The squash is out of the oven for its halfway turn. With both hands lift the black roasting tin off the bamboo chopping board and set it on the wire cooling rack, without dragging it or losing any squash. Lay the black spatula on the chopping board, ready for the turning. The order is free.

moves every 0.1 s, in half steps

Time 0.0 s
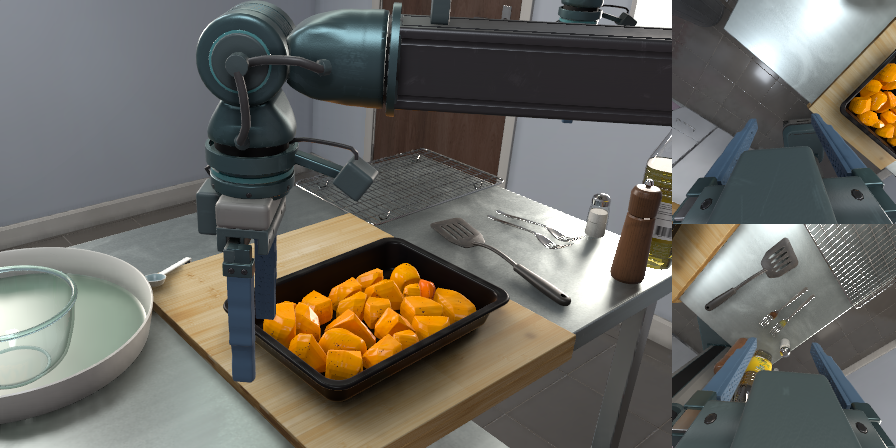C526 R604593552500600499511501599080e618530532 L484593374500600499511500599080e509530371

R502496499500500500493 L502496499500500500493
R493496493503504500500 L505496507503504500500
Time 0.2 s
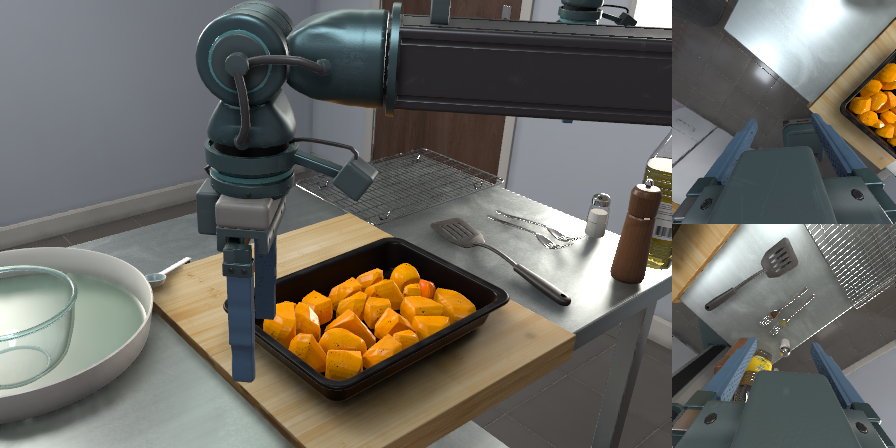C526 R604593552500600500512500599080e618530532 L484593374500600500511500599080e509530371

R477496482506510501487 L505496518507510503487
R454496466511520505500 L510496535511516505500
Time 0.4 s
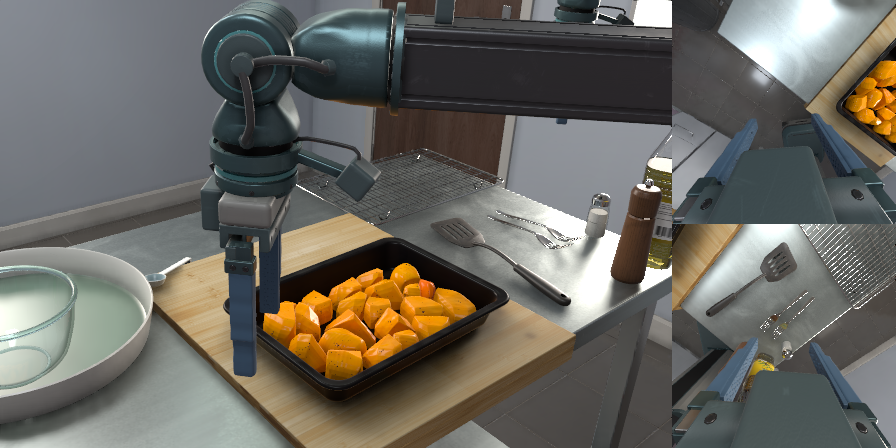C526 R602593550499600501515499599076e616530529 L484593376499600502514498599080e510530372

R431494453516528509485 L515496553513524508481
R413492441517532510500 L518494568517530510500
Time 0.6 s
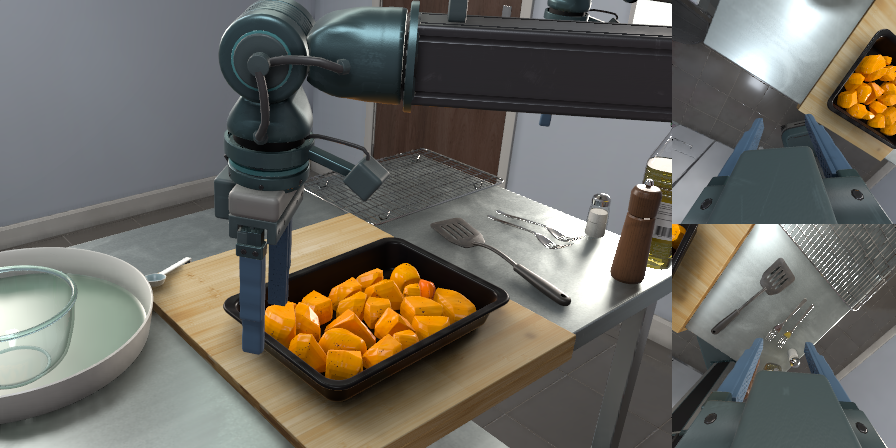C526 R592593544497600509528492596061e612530522 L486593383496600508525493596061e513530374

R402492437518534515493 L520490574520532511493
R397490433515534519500 L519488572521532512500
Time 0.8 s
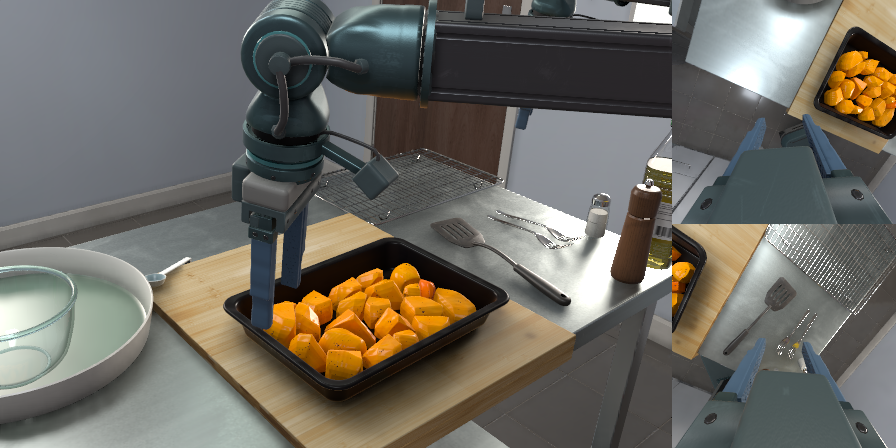C526 R584592539494599514537489592054e605530513 L487592389495599514534489593054e516530377

R396488431513532522494 L521488568519532513494
R396486431510530525500 L521486568516530513500
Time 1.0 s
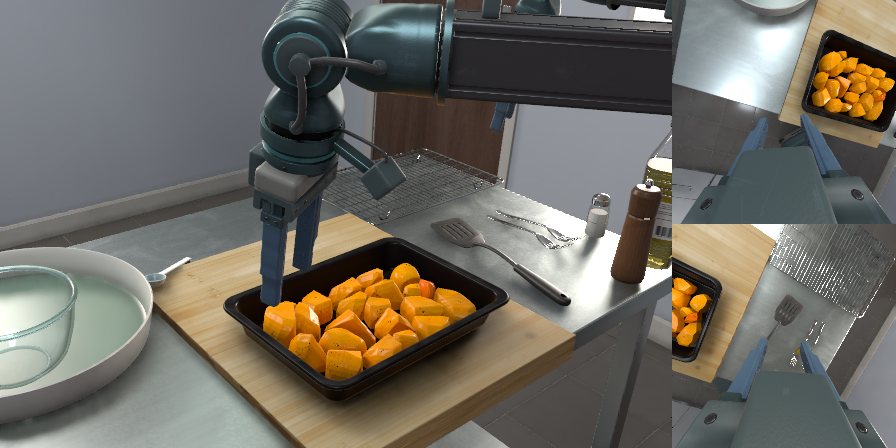C526 R572591532489597520549488586048e598530504 L489592397492597522546484587048e520530379

R396486431507528524496 L521484566516528513496
R398484430506526525500 L522482563516526513500
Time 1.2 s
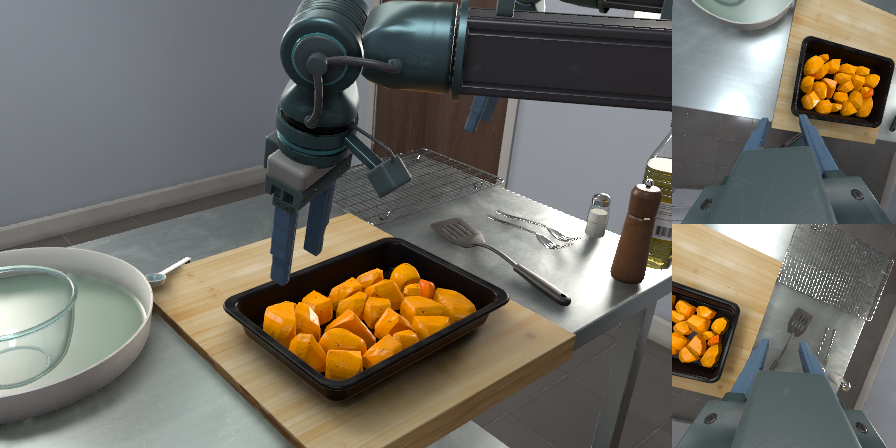C526 R558590523482595526561491579044e592530495 L492590406490595530558481579044e523530382

R398482427502526528500 L521482561516524513500
R404482428499522527500 L520482557516522513500
